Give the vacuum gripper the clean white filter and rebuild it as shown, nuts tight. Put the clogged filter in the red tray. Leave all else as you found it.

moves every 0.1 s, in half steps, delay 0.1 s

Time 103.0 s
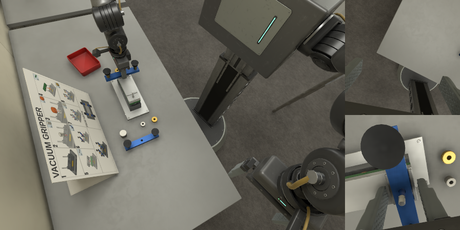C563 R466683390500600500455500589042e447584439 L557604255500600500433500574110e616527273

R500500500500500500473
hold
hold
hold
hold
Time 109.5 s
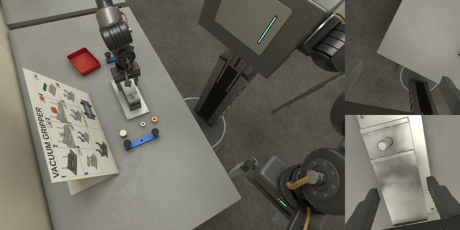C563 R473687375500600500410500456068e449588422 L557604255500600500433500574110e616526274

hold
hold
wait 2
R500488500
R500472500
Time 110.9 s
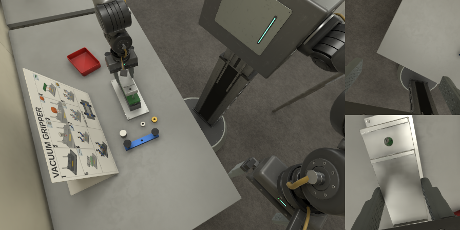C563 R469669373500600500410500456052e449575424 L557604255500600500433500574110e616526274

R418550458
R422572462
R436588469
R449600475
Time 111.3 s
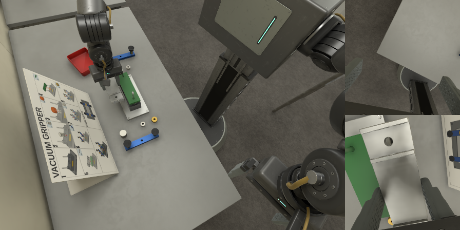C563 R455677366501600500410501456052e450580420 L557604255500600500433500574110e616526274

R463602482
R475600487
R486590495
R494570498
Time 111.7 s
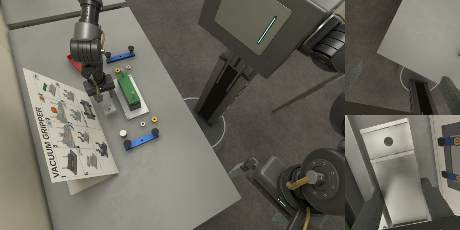C563 R447697362501600500410501456052e452593413 L557604255500600500433500574110e616526274

R498550500
R502532500
R502518500
hold
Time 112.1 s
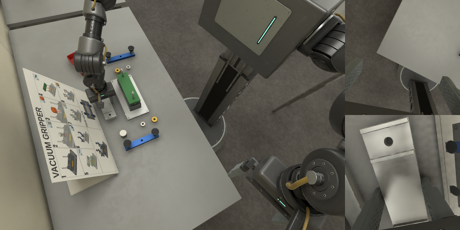C563 R446708362500600500410500456052e455601410 L557604255500600500433500574110e616526274

hold
hold
R500500500500500500516
hold
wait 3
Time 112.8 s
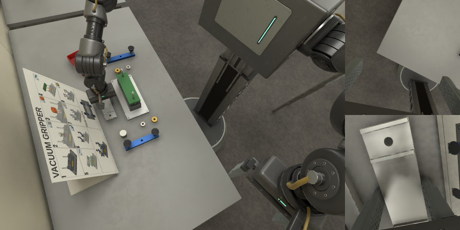C563 R446709362500600500410500456052e455602410 L557604255500600500433500574110e616526274

hold
hold
hold
R500488502
R500466502
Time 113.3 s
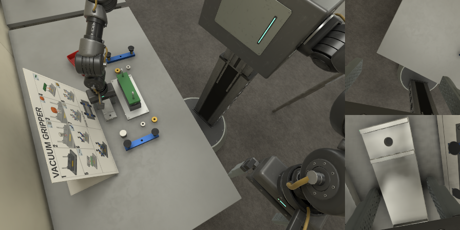C563 R446709362500600500410500456068e455602410 L557604255500600500433500574110e616526274

R504434502
R514408505e483428521
R533396510e481424525
R555396517
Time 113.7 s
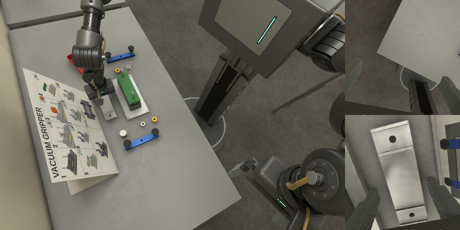C563 R448696362500600500410500456068e452590414 L557604255500600500433500574110e616526274

R581418526
R598442531
R602476535
R594502529
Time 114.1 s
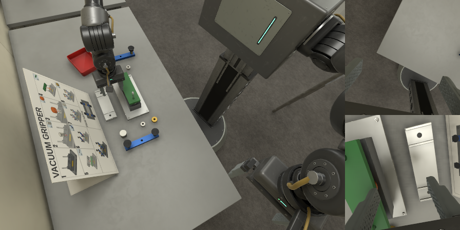C563 R460682366499600500410499456068e450584419 L557604255500600500433500574110e616526274

R569524522
R543536512
R518538505
R506534502
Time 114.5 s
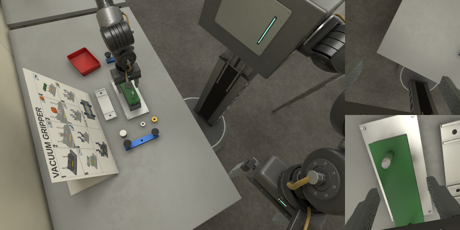C563 R475686371500600500410500456068e450588418 L557604255500600500433500574110e616526274

R500524502
R500512502
hold
hold
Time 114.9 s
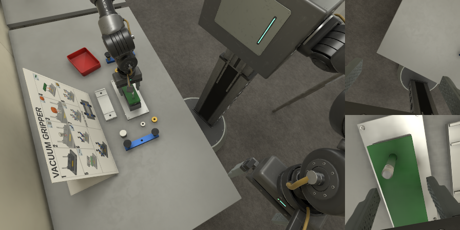C563 R475690371500600500410500456068e450590417 L557604255500600500433500574110e616526274

R500500500500500500473
hold
hold
hold
hold
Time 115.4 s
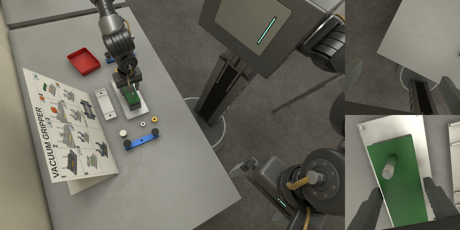C563 R475690371500600500410500456052e450590417 L557604255500600500433500574110e616526274

hold
R500496500
R500480500
R500460500
R502442500
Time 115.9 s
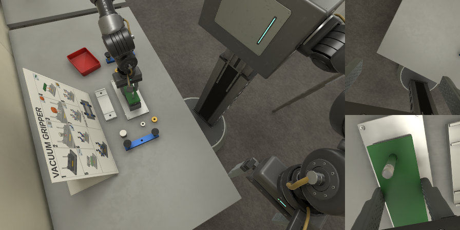C563 R475688371500600500410500456051e450588418 L557604255500600500433500574110e616526274

R502434500e498448504
R502432500
R502432502
R518444503
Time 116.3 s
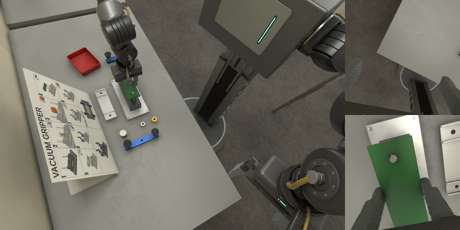C563 R475676371500600500410500456051e450579419 L557604255500600500433500574110e616526273

R538460508
R571490512
R591520515
R599552517
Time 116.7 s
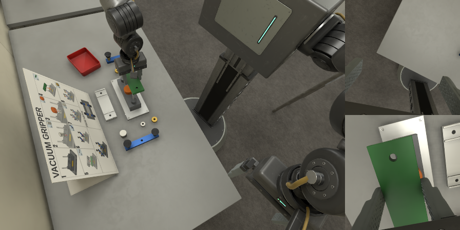C563 R484670373500600500410500456051e451577415 L557604255500600500433500574110e616526273

R591574515
R577592514e523580445
R561604513e526592457
R543608510e523592473
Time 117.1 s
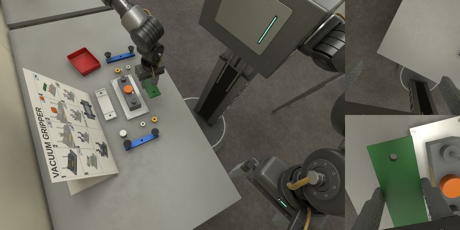C563 R499682375500600500410500456051e454588406 L557604255500600500433500574110e616526273

R528604507
R516588503
R508566502
R502544502
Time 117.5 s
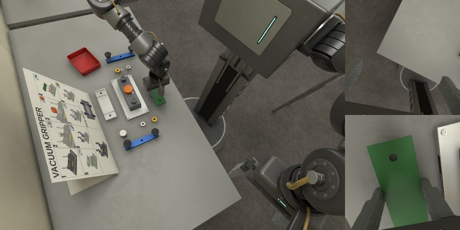C563 R506702376500600500410500456051e459605403 L557604255500600500433500574110e616526274

R500528502
hold
R500504500
hold
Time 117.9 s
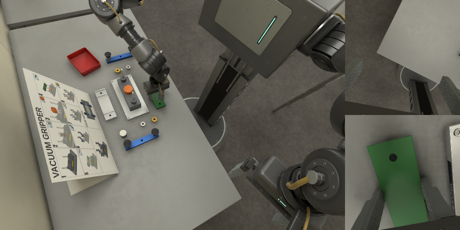C563 R506709377500600500410500456051e460610404 L557604255500600500433500574110e616526274

R500500500
hold
R500500502500500500514
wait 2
R500500500
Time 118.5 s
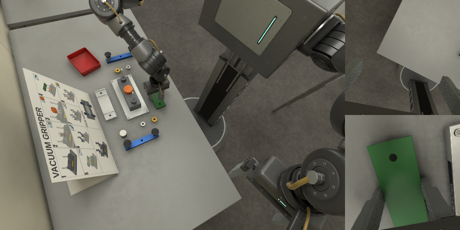C563 R506709377500600500410500456061e460610404 L557604255500600500433500574110e616526274

hold
hold
R500488500
R500464500
R490436499500502500500
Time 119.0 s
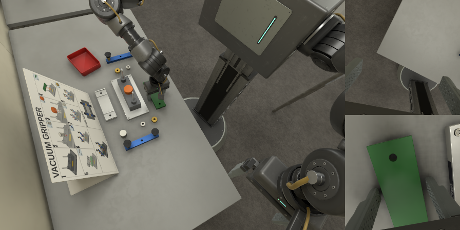C563 R506709377500600500410500456065e460610404 L557604255500600500433500574110e616526274

R472414497500506500500
R444410499500512500500
R418418498500518500500
R400440497500524500500e466432568
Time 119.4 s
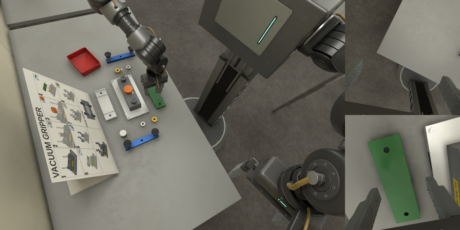C563 R499692376500600500408500460065e454594410 L557604255500600500433500574110e616526274

R390462496502526500500e472450568
R396486495502524500500e479472559
R414508497500520500500e488498543
R440526497500514500500e493510526
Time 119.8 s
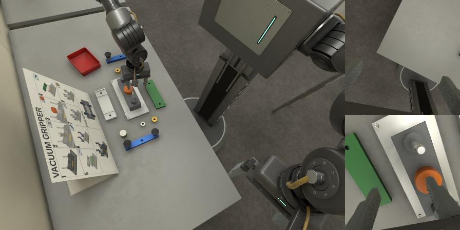C563 R481686376500600500403500474065e450588419 L557604255500600500433500574110e616526274

R468536500
R490538499
R500536500
R500524500
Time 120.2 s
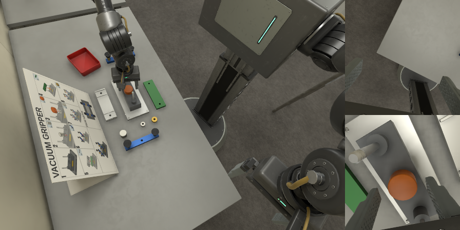C563 R473691375501600501402501480065e449591422 L557604255500600500433500574110e616526274

R500512502
hold
hold
hold
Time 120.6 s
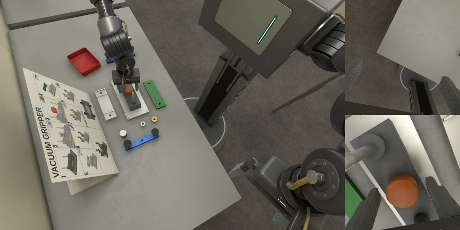C563 R473695375500600500402500480065e450594422 L557604255500600500433500574110e616526274

R500500500500500500470
hold
hold
hold
hold
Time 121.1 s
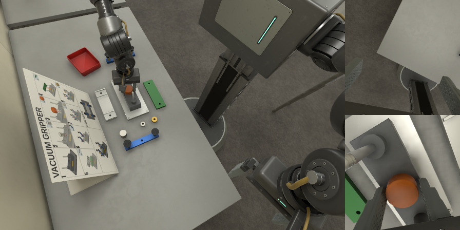C563 R473695375500600500402500480042e450594422 L557604255500600500433500574110e616526274

hold
R502488500500500500492
R502468500
R488456497
R464460492
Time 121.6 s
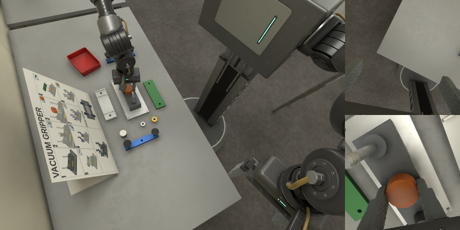C563 R473691375500600500402500480041e449590422 L557604255500600500433500574110e616526274

R431476490
R402492493
R384510508
R383524530
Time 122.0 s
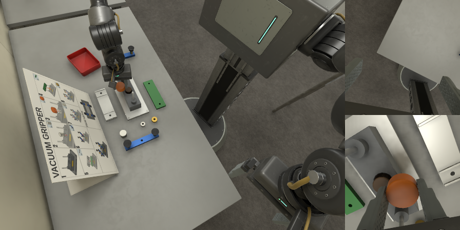C563 R459687374501600501402501480041e448588426 L557604255500600500433500574110e616526274

R399536557
R422544582
R445552595
R463558600e498522576
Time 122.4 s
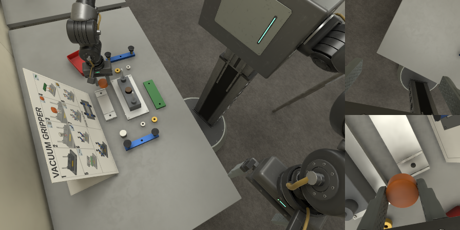C563 R442693382501600501402501480041e447590433 L557604255500600500433500574110e616526274

R478558583e501522560
R489554561e502524538
R498546534
R501532514
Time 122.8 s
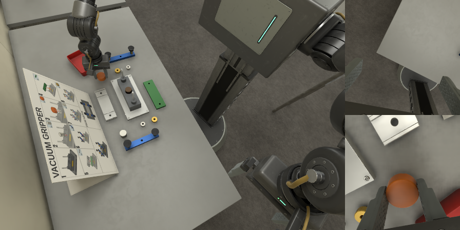C563 R437705400500600500402500480041e447596445 L557604255500600500433500574110e616526274

R500520504
R500508500
hold
hold
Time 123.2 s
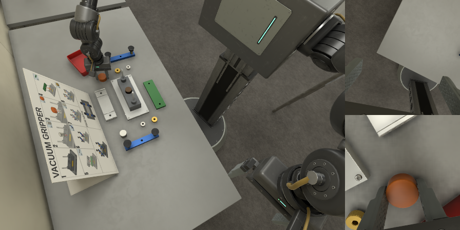C563 R437709401500600500402500480041e447598445 L557604255500600500433500574110e616526274

R500500500500500500514
hold
hold
hold
hold
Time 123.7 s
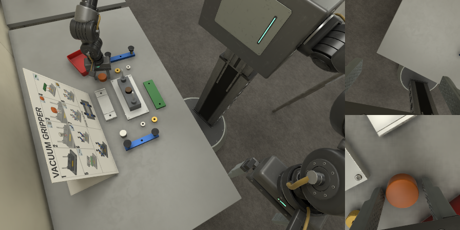C563 R437709401500600500402500480055e447598445 L557604255500600500433500574110e616526274

hold
R500488500
R500466500
R504440494
R511426481
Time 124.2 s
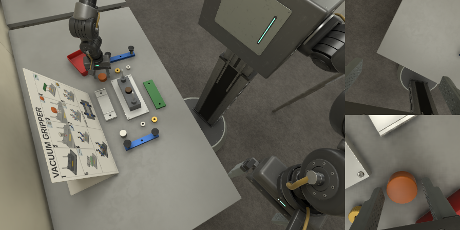C563 R437705401500600500402500480055e447597446 L557604255500600500433500574110e616526274

R526424459
R545432434500500500500
R564446417
R580460416e502480426
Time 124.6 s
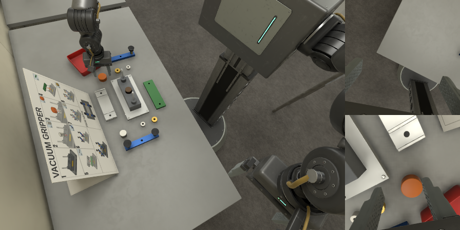C563 R444690390500600500402500480055e446588441 L557604255500600500433500574110e616526274

R594472425e506484424
R605482438
R604496456
R595512473
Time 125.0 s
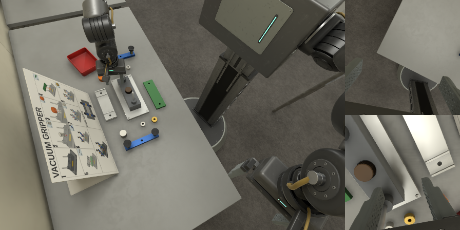C563 R463686377500600500402500480055e448587428 L557604255500600500433500574110e616525273

R571522484
R542532492
R518536497
R504536500
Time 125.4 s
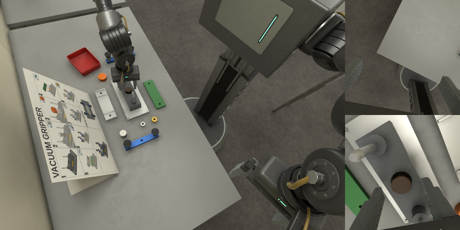C563 R473692375500600500402500480055e450592422 L557604255500600500433500574110e616525273

R500526502
hold
hold
R500500500
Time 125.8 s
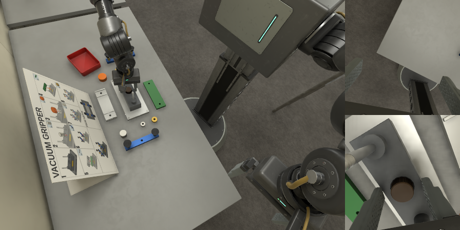C563 R473695375500600500402500480055e450594422 L557604255500600500433500574110e616525273

hold
R500500500500500500469
hold
hold
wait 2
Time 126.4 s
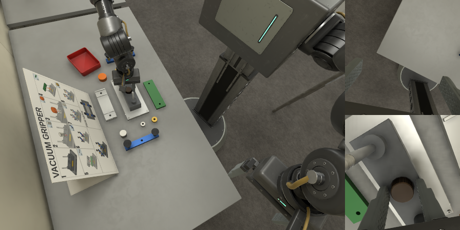C563 R473695375500600500402500480032e450594422 L557604255500600500433500574110e616525273

hold
R500496500
R500480500500500500493
R498462500500500500504
R486454501
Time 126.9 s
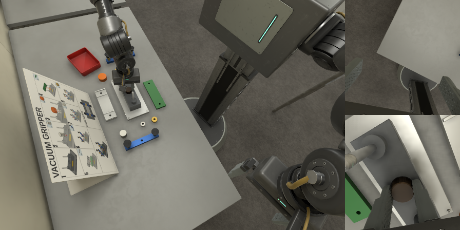C563 R473694375500600500402500480029e450593422 L557604255500600500433500574110e616525273

R466458502
R434470509
R405482515
R387494524
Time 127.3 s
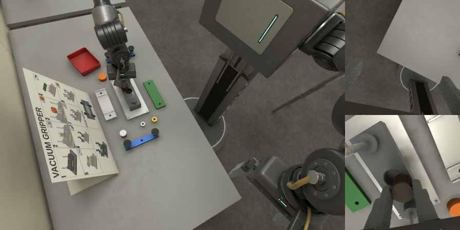C563 R467686376500600500402500480029e448587425 L557604255500600500433500574110e616525273

R386500532
R386504544
R393506552
R397508564e496496544
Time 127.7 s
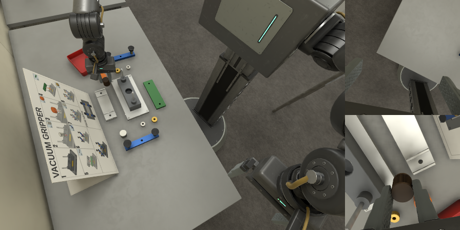C563 R446686381501600500402501480029e447586434 L557604255500600500433500574110e616525273

R404510573e496498544
R412510583e499498550
R421512590e501502554
R429512598e501502556
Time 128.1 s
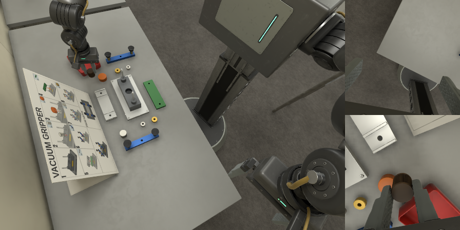C563 R427687395501600500402501480029e446586443 L557604255500600500433500574110e616525273

R439512601
R451510597
R462510584
R475508563
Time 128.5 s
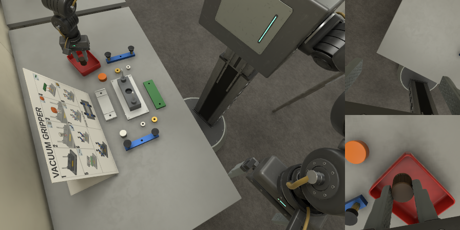C563 R414690415500600500402500480029e447587456 L557604255500600500433500574110e616526273

R484506541
R493502520
R498500508
hold
